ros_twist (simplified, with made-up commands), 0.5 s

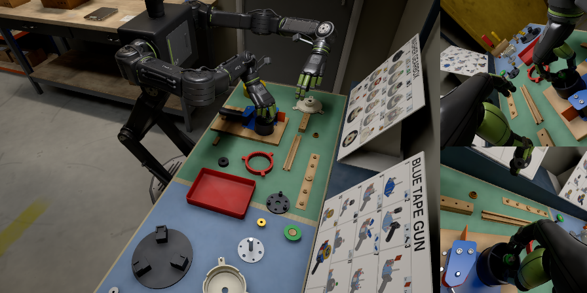R 478 -70 89, 0 -1 -100, 86 -51 1, 28, tips 14 25 124, 24 68 125, 7 68 125, -10 41 64, -22 40 58. L 599 15 169, -2 -26 -97, 10 96 -26, 83, tips 14 2 124, 24 -96 125, 6 -96 126, -10 -40 66, -22 -39 60. Base. Camera 712 -921 799, -33 63 -70, 92 40 -7

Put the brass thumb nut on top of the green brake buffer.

right_twist: {linear: {x: 0.008, y: -0.022, z: 0.052}, angular: {x: 0.01, y: 0.00, z: 0.08}}
right_gripper: {position: 0.041}
right_thumb: {thumb_x: -0.001, thumb_y: -0.013, thumb_z: 0.000}
right_index: {index_x: -0.002, index_y: 0.012, index_z: 0.000}
right_middle: {middle_x: 0.000, middle_y: 0.014, middle_z: 0.000}
right_ring: {ring_x: 0.000, ring_y: 0.000, ring_z: 0.000}
right_little: {little_x: 0.000, little_y: 0.000, little_z: 0.000}
left_twist: {linear: {x: 0.000, y: 0.001, z: 0.000}, angular: {x: 0.00, y: 0.00, z: 0.00}}
left_gripper: {position: 0.083}
left_thumb: {thumb_x: 0.000, thumb_y: 0.000, thumb_z: 0.000}
left_index: {index_x: 0.000, index_y: 0.000, index_z: 0.000}
left_middle: {middle_x: 0.000, middle_y: 0.000, middle_z: 0.000}
left_ring: {ring_x: 0.000, ring_y: 0.000, ring_z: 0.000}
left_little: {little_x: 0.000, little_y: 0.000, little_z: 0.000}
cmd_vel: {linear: {x: 0.000, y: 0.000}, angular: {z: 0.000}}
